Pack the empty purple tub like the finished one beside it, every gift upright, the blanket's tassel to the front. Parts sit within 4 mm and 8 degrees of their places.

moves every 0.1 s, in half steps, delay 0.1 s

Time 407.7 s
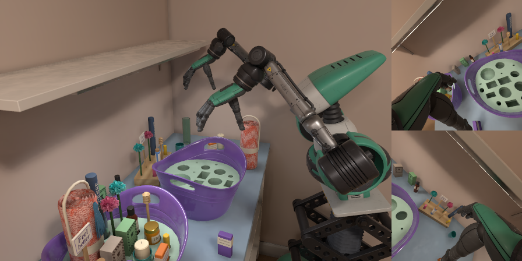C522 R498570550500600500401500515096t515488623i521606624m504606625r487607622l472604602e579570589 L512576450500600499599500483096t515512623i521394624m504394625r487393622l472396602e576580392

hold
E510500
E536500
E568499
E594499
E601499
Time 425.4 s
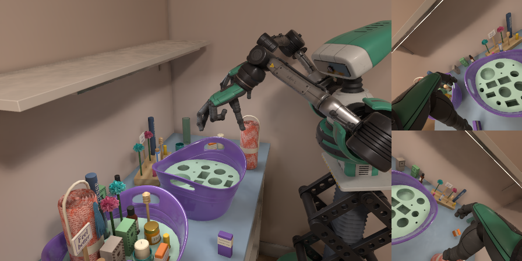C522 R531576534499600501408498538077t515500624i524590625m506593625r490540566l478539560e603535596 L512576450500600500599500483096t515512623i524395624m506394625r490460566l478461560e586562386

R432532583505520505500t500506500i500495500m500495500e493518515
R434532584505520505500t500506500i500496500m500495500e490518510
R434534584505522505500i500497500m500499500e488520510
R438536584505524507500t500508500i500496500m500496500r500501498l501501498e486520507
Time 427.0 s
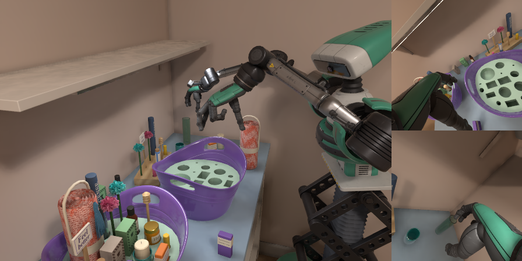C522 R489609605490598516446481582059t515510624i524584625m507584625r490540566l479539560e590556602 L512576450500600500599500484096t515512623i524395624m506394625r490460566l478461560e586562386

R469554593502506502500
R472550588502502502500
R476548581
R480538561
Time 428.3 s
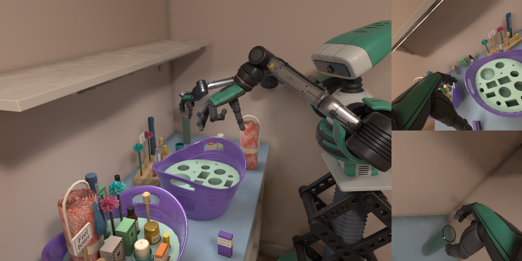C522 R481627631489598518450479584059t515510624i524584625m507584625r490540566l479539560e584571601 L512576450500600500599500483096t515512623i524395624m506394625r490460566l478461560e586562386

R500542502t500503500i500497500m500497500
R500538502t500505500i500495500m500495500
R500526502t500505500i500495500
R500514500t500505500i500495500m500495500
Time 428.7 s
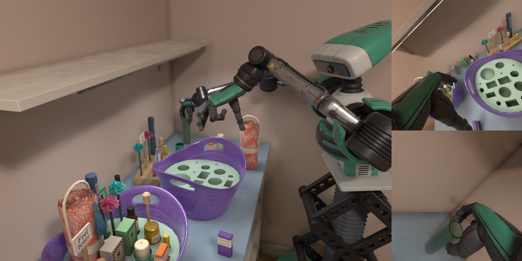C522 R480635631489598518450479584053t515513624i524580625m507581625r490540566l479539560e583575601 L512576450500600499599500483096t515512623i524395624m506394625r490460566l478461560e586562386

Rt500504500i500495500m500495500
Rt500504500i500495500m500495500
Rt500504500i500495500m500495500
Rt500504500i500495500m500495500
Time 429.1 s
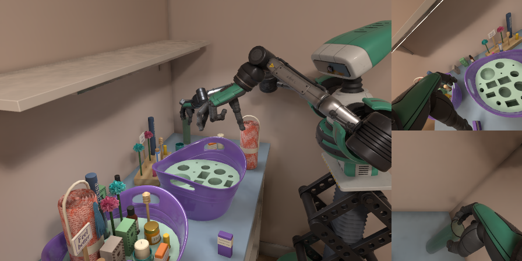C522 R480636631489598518450479584042t515517624i524574625m507575625r490540566l479539560e582576601 L512576450500600500599500483096t515512623i524395624m506394625r490460566l478461560e586562386

Rt500499500i500495500m500495500
Rt500504499i500499499m500498499r500500499l500500499
R500498500t501511498i499497499m499497498r500500497l500500497
R500490500t501517497i499496499m499496498l501500497e498492498
R500478500m500495498r500500497e500484498
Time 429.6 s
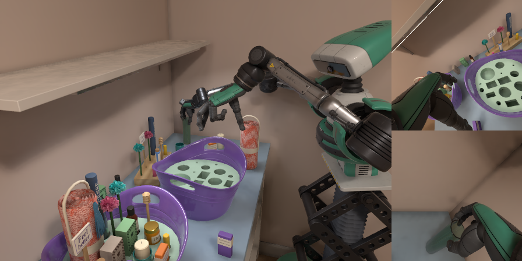C522 R480636631489598518450479584039t515519624i524572625m506573625r490540565l478539558e582576601 L512576450500600499599500483096t515512623i524395624m506394625r490460566l478461560e586562386

R500470500i499493499m500493499r500500497l501501497
R502476498
R500482500m500492498r500500497
Rr500500497l500500498
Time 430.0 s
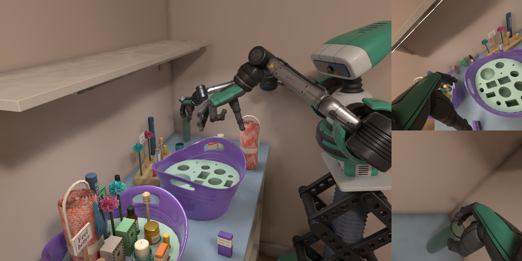C522 R480632631489598518450479584038t515520624i523572625m506573625r490540561l479540555e583574601 L512576450500600500599500484096t515512623i524395624m506394625r490460566l478461560e586562386

hold
Rr500501497l500500498
hold
R501486496l500501498
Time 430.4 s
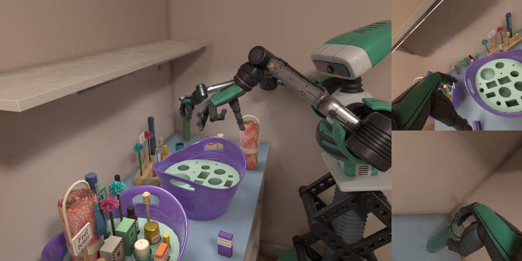C522 R480631631489598518450479584038t515519624i523572625m506573625r490540559l479540553e583573601 L512576450500600499599500483096t515512623i524395624m506394625r490460566l478461560e586562386

R500464490500496500500
R498442471500490500500r500501499
R498426446500482500500
R497426421498476500500e516458504 Le500498500
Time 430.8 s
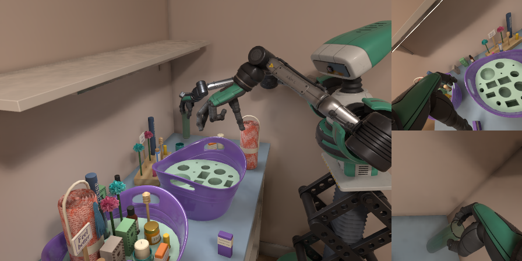C522 R480625629489598518447479582038t515519624i523572625m506573625r490541557l478541551e584571601 L512576451500600499599500483096t515512623i524395624m506394625r490460566l478461560e586562386

R494434406498472500500t500514497r499501499l500501499e512462501
R493448396498470498500e508466494
R492458392500466498500e504474493
R492460388498464500500e506474493
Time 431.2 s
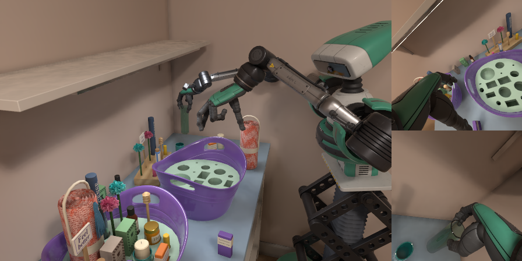C522 R479613611486598515433480572038t515519624i523572625m506573625r490542556l478542551e587563602 L512576450500600499599500484096t515512623i524395624m506394625r490460566l478461560e586562386

R494468388498462500500
R494470388498462500500
R492472388498462500500
R495472386498460500500e490486481
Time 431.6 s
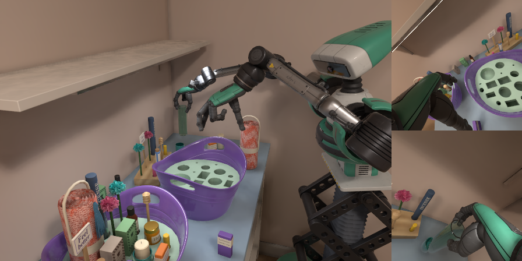C522 R477605588483598511417480552038t515519624i523572625m506572625r490542556l478542551e587559600 L512576450500600499599500483096t515512623i524395624m506394625r490460566l478461560e586562386

R497470387498458500500e490488481
R502464390498460500500e492488482
R506462391498460500500e490488479
R508456391498460500500e491486477
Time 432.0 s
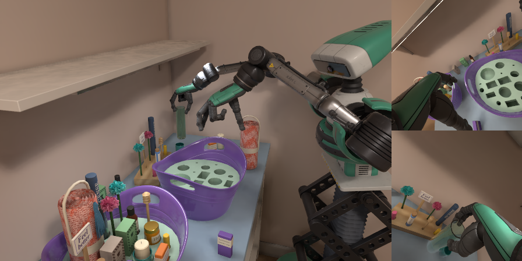C522 R476600565482598505405481527038t515519624i523572625m506572625r490542556l478542551e585557596 L512576450500600499599500483096t515512623i524395624m506394625r490460566l478461560e586562386

R508456391498460500500e489490475
R508458391498462500500e483492467
R509464389498464500500e480496463
R507466387498466500500e477496456
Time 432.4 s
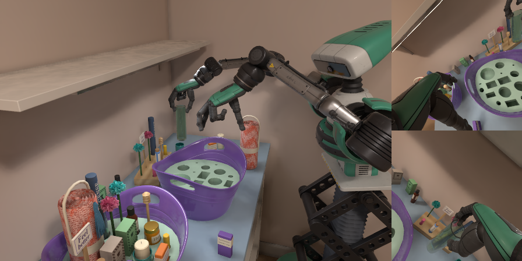C522 R478592543482598499402482500038t515519624i523572625m506572625r490542556l478542551e582555591 L512576450500600499599500484096t515512623i524395624m506394625r490460566l478461560e586562386

R507472387498466500500e474500451
R506480393498470500500e476502450
R506498401500474500500e476506450
R503512423500480500500
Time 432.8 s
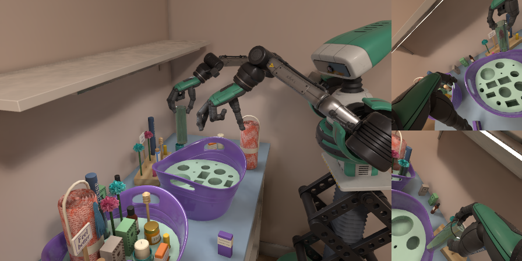C522 R479586520483598494404482477038t515519624i523572625m506572625r490542556l478542551e577554581 L512576450500600499599500483096t515512623i524395624m506394625r490460566l478461560e586562386

R502522453498486500500
R502538480498492500500
R501560496500494502500
R500566500
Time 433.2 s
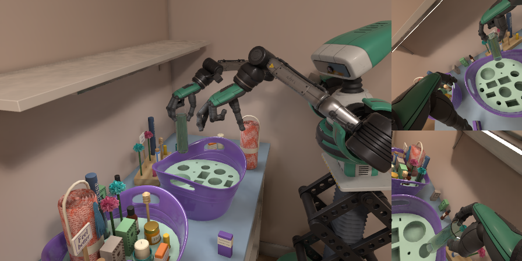C522 R480591508485598492407483467038t515519624i523572625m506572625r490542556l478542551e574557576 L512576450500600500599500483096t515512623i524395624m506394625r490460566l478461560e586562386

R500560500e498516510
R500538498
R502518500
hold
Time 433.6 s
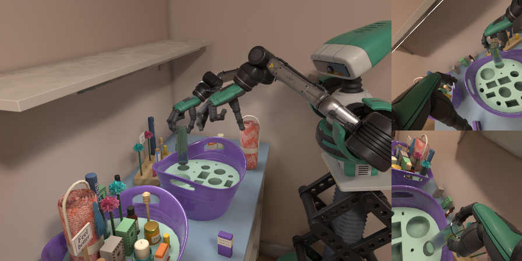C522 R480603508484598492408482465038t515519624i523572625m506572625r490542556l478542551e573561578 L512576450500600499599500483096t515512623i524395624m506394625r490460566l478461560e586562386

hold
hold
hold
hold
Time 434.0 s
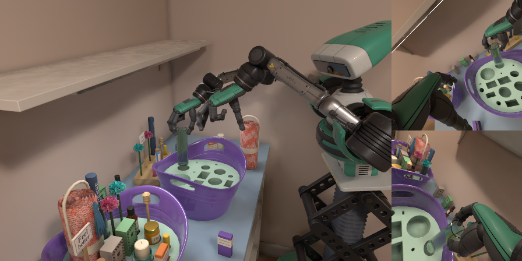C522 R480603508484598492408482466038t515519624i523572625m506572625r490542556l478542551e573561578 L512576450500600499599500483096t515512623i524395624m506394625r490460566l478461560e586562386

R500496500
hold
hold
hold
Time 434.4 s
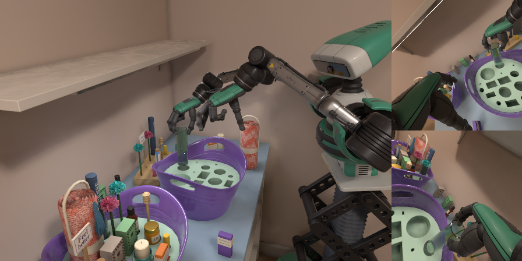C522 R480603508484598492408482466038t515519624i523572625m506572625r490542556l478542551e573561578 L512576450500600500599500483096t515512623i524395624m506394625r490460566l478461560e586562386

R502508498500500498500
R502516498
R502522500498500498500
R500520500
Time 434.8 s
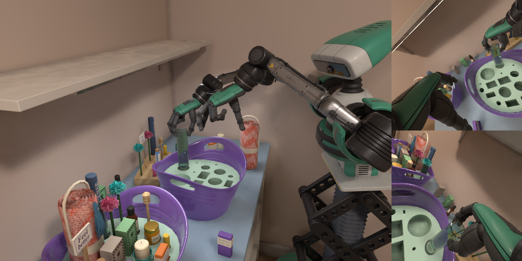C522 R480605508485598492408483466038t515519624i523572625m506572625r490542556l478542551e573562578 L512576450500600500599500483096t515512623i524395624m506394625r490460566l478461560e586562386

R500522502
R502522500
R502530500
R502536498
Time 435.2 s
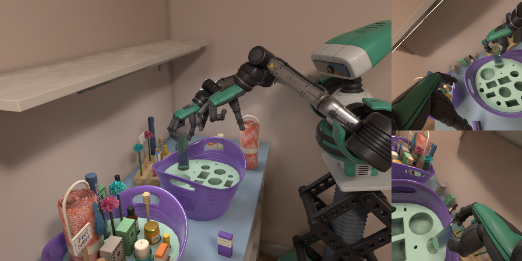C522 R480610508485599491408483466038t515519624i523572625m506572625r490542556l478542551e573564578 L512576450500600500599500483096t515512623i524395624m506394625r490460566l478461560e586562386

R500534500
R500522500
hold
R502502500
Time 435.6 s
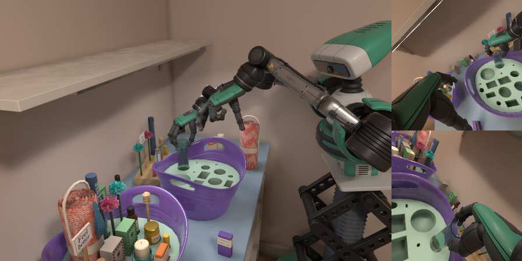C522 R480616508485598491408483466038t515519624i523572625m506572625r490542556l478542551e572567579 L512576450500600499599500483096t515512623i524395624m506394625r490460566l478461560e586562386

hold
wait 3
Rt500507499i500497499m500497499
Rt500499500i500499500m500499500
Ri500501500m500501500
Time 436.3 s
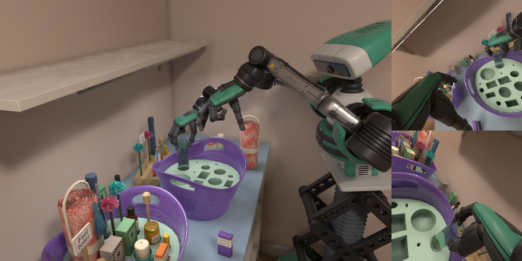C522 R480616508485598491408483466038t515519624i523572625m506573625r490542556l478542551e572567579 L512576450500600500599500483096t515512623i524395624m506394625r490460566l478461560e586562386

Rt500499500i500502500m500502500
Rt500499500i500503500m500503500
Rt500498500i500503500m500503500
Rt500494500i500507500m500506500r500500503l501498503
Rt500495500r500499503l500499503
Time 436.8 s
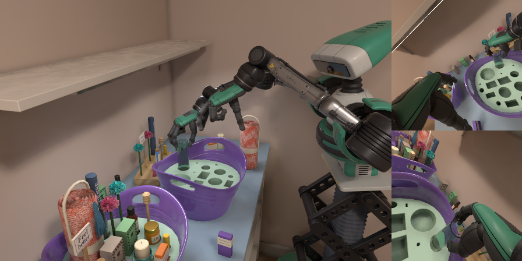C522 R480616508485599491408483466045t515516624i524575625m507576625r490542556l478542551e572567579 L512576450500600500599500483096t515512623i524395624m506394625r490460566l478461560e586562386

Rt500497500m500504500r500498507l501498506
Rl500499503
R500488500
R500468500r500500502l500500502e505480497
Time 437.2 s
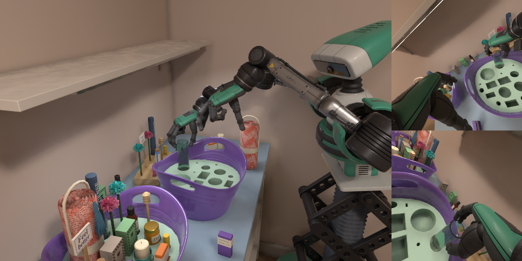C522 R480616508485599491408483466054t515512624i524581625m507581625r490540562l478540556e572567579 L512576450500600500599500483096t515512623i524395624m506394625r490460566l478461560e586562386

R506448499r500500502
R517442498
R538448494r500500502l501500502
R559452491
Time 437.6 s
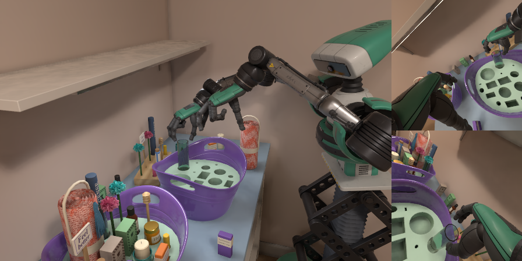C522 R481608508485599491408483466054t515512624i524581625m507581625r490540564l478540558e573563579 L512576450500600499599500484096t515512623i524395624m506394625r490460566l478461560e586562386

R566462488
R556468490l500499501
R536478494e516478512
hold
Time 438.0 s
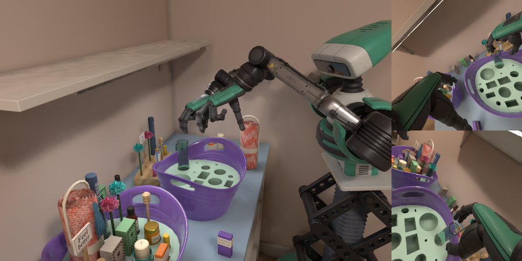C522 R493600506485598491408483466054t515512624i524581625m507581625r490540566l479540559e578557584 L512576450500600500599500483096t515512623i524395624m506394625r490460566l478461560e586562386

R504500499
R500500500l501500500
hold
hold
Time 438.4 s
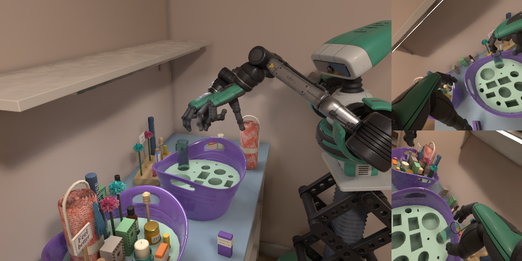C522 R495599506485599491408483466054t515512624i524581625m507581625r490540566l478539560e579555585 L512576450500600500599500483096t515512623i524395624m506394625r490460566l478461560e586562386

B503506498
B509516493
B516528488
B522539483
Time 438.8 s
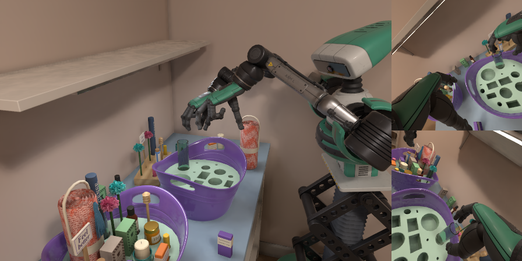C522 R493598505485598491407482467054t515512624i524581625m507581625r490540566l479539560e578555583 L510575450499600499598501482096t515512623i524395624m506394625r490460566l478461560e583562384

B527548480
B531554477
B533558476
B534559475
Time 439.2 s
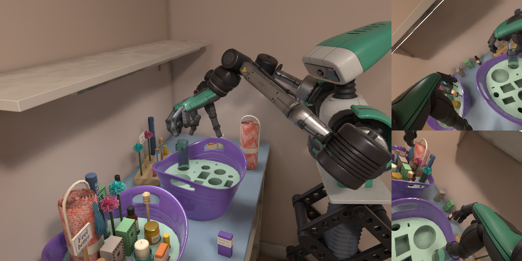C522 R478599495485599492405483472054t515512624i524581625m507581625r490540566l479539560e569555570 L492576439500600500597500477096t515512623i524395624m506394625r490460566l478461560e564562371

B533558475
B531554476
B527548479
B522540483
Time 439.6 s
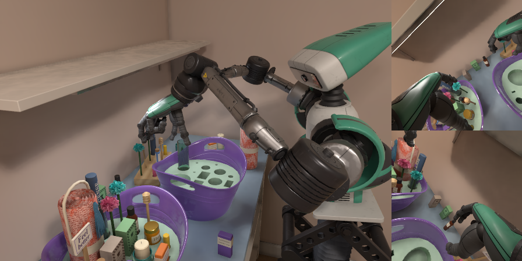C522 R461599486484599494404483479054t515512624i524581625m507581625r490540566l479539560e557555555 L471576428500600500595500470096t515512623i524395624m506394625r490460566l478461560e538562356

B517530488
B510519492
hold
hold
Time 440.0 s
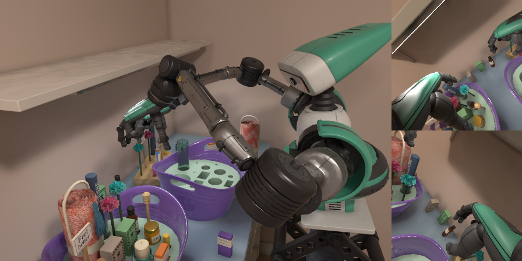C522 R453599481484599494403484482054t515512624i524581625m507581625r490540566l479539560e550555546 L460576424500600500594500467096t515512623i524395624m506394625r490460566l478461560e523562348

hold
hold
hold
hold
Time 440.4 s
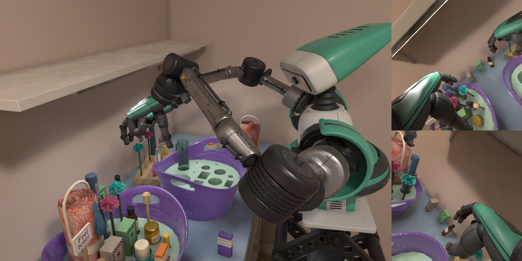C522 R454599483484598494403483482054t515512624i524581625m507581625r490540566l479539560e550555546 L462575425499600499594500467096t515512623i524395624m506394625r490460566l478461560e523562348

hold
hold
hold
hold
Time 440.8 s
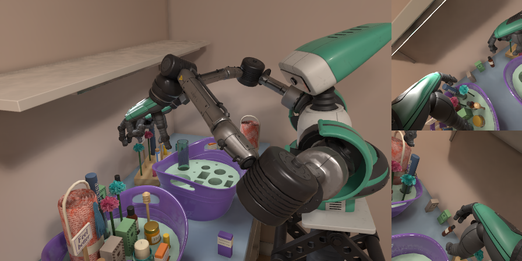C522 R454599482484599494403483482054t515512624i524581625m507581625r490540566l479539560e550555546 L461576424500600500594500467096t515512623i524395624m506394625r490460566l478461560e523562348

R509500518500508500500t500502500i500499500m500499500
R518500541500516498500t500507500i500493500m500493500
R525502563498528496500t500503500i500496500m500496500
R526506571498536496500t500505500r500500499l500500499
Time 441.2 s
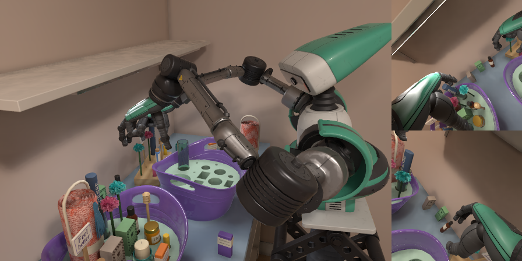C522 R456599487484599495402484489047t515515624i524577625m507577625r490540566l479539560e552555548 L461576424500600500594500467096t515512623i524395624m506394625r490460566l478461560e523562348

R522512573498540494500t500501500i500499500m500498500r501500500l500501500e527488521
R517518569498540494500t500504500i500496500m500495500l500501500e521486513
R509522565498540494500t500504500r500500501l500500501
R507524560498540494500t500504500i500496500m500496500
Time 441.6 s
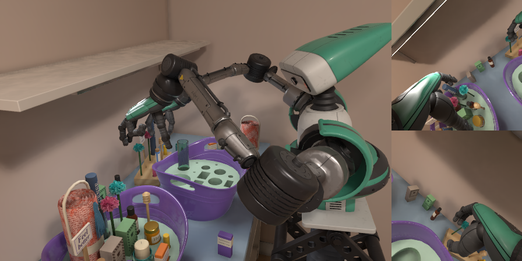C522 R460602502486599497402487517040t515518624i524574625m507573625r491540566l479540559e557553553 L461576424500600500594500467096t515512623i524395624m506394625r490460566l478461560e523562348

R501528558498542494500t500504500i500497500
R497532556498542494500t500504500i500499500m500498500r500500499l500500499
R491536552500542494500t500501500i500499500m500499500r500501500
R486536547500540494500t500502500i500499500m500498500
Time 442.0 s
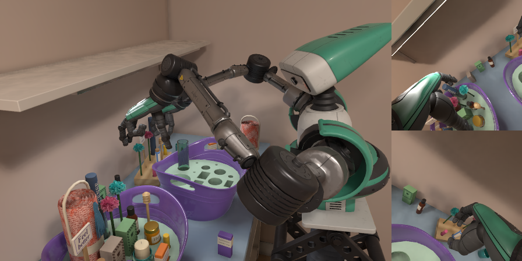C522 R460608514490599499411492544032t515523624i524571625m507570625r490540566l478539560e557553553 L461576424500600500594500467096t515512623i524395624m506394625r490460566l478461560e523562348

R480538543500540494500t499500500m500501500l501500500e471506473
R474542539498540496500t499500500m500501500
R470546533498542496500t500499500m500501500r500499500
R467552528498542494500
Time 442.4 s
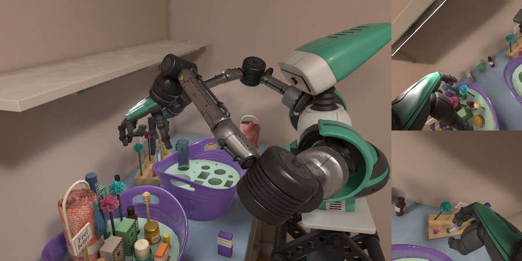C522 R456616522494600500427495568032t514523624i524570625m507571625r490541566l479539559e552555549 L461576424500600500594500467096t515512623i524395624m506394625r490460566l478461560e523562348

R467558522498540494500
R469564516500540496500
R475572511500540496500
R480576507500536496500
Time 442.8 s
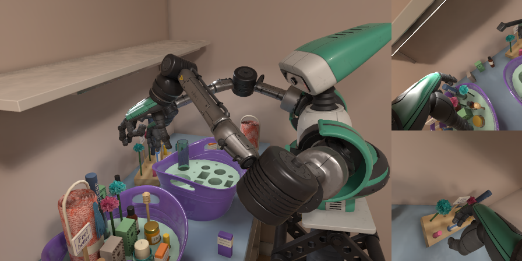C522 R449628527498600501449498586032t515523624i524570625m507571625r490540566l479539559e543564540 L461576424500600499594500467096t515512623i524395624m506394625r490460566l478461560e523562348

R488566503500526498500e472544457
R494550502500516500500e483528471
R500526502
hold
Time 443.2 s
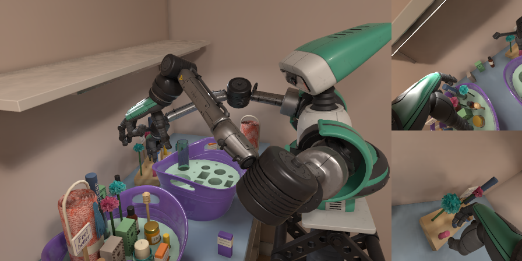C522 R447641527500600500464500593032t515523624i524570625m507571625r490540566l479539559e536573531 L461576424500600500594500467096t515512623i524395624m506394625r490460566l478461560e523562348

R500498500500500500500t500501500
hold
hold
hold
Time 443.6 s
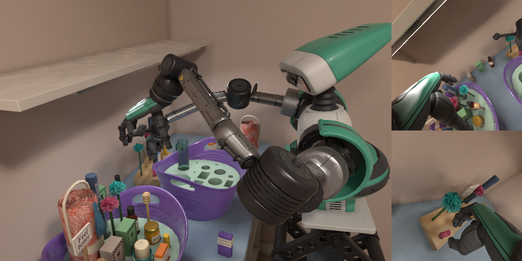C522 R447641527500600500465500594032t515523624i524570625m507571625r490540566l479539559e536574530 L461576424500600500594500467096t515512623i524395624m506394625r490460566l478461560e523562348

R500520500
R500542500t500502500i500498500m500497500
R502552498t500505500i500496500m500495500
R500544498
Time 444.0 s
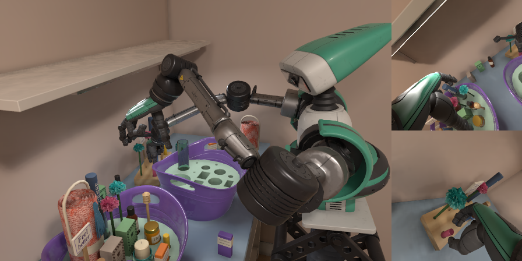C522 R447647527500600500465500593030t515524624i524569625m507569625r490540566l479539559e536576530 L461576424500600500594500467096t515512623i524395624m506394625r490460566l478461560e523562348

R500524500t500504500i500496500m500495500
Rt500504500i500496500m500495500
Rt500504500i500496500m500495500
R502500500t500504500i500496500m500495500
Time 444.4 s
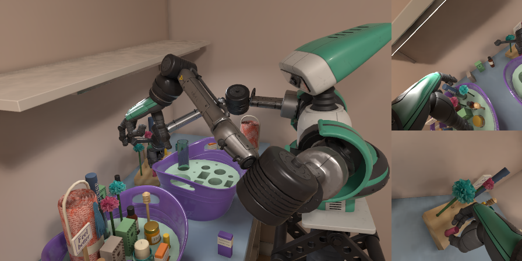C522 R447651527500600500464500593018t515530624i524564625m507563625r490540566l479539559e535579529 L461576424500600500594500467096t515512623i524395624m506394625r490460566l478461560e523562348

Rt500504500i500496500m500495500
R500500500t500504500i500496500m500495500
Rt500504500i500496500m500495500
R500496500t500499500i500496500m500500499
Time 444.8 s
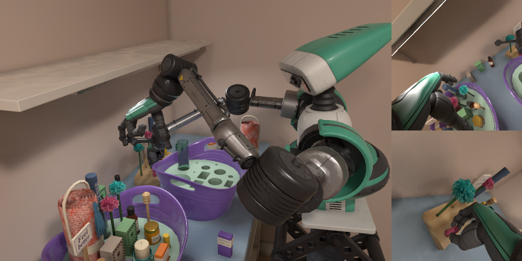C522 R447651527500600500464500593011t515533625i524560625m507558626r490540566l479539559e535579530 L461576424500600500594500467096t515512623i524395624m506394625r490460566l478461560e523562348

R500488500t500503499i500499500m500498499
R500474500t500508498i499499499m499497498r500501499l500500499
R500460500t501513496i499497498m499495498r500500497l500500497
R500454500t501510497
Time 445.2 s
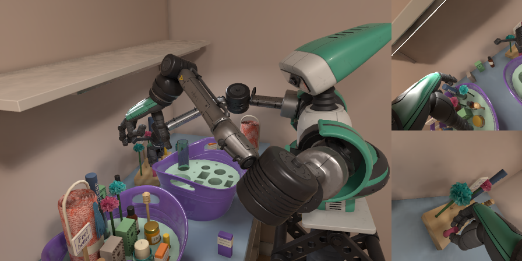C522 R447648527500600500465500593009t515534625i524559625m506557625r490540566l479539559e535578530 L461576424500600500594500467096t515512623i524395624m506394625r490460566l478461560e523562348

R502462500t500508498r500500497
R502472500t500507498r500500497l501501498
R500486500r500500497l501501498
hold
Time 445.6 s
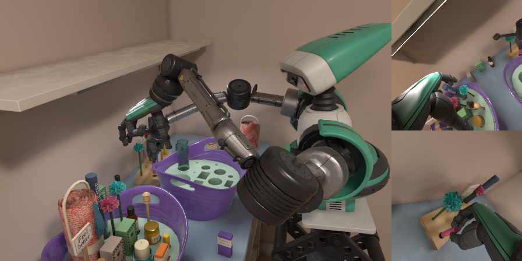C522 R447641527500600500464500593008t515535624i524559625m506557625r490540562l479540556e536575531 L461576424500600500594500467096t515512623i524395624m506394625r490460566l478461560e523562348

R500498500r500500497l500500498
hold
hold
R500478500m500496499r500501498l500501498
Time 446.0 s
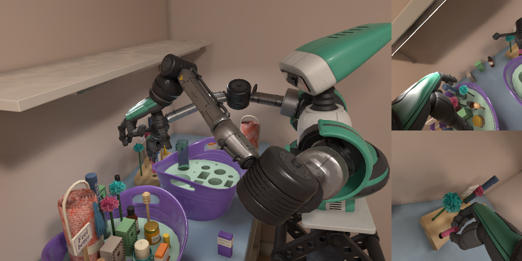C522 R447640527500600500464500593008t515535624i524559625m506557625r490540559l479540553e536574531 L461576424500600500594500467096t515512623i524395624m506394625r490460566l478461560e523562348

R500454500
R500424500
R504408500r499501499
R512400501e514450507
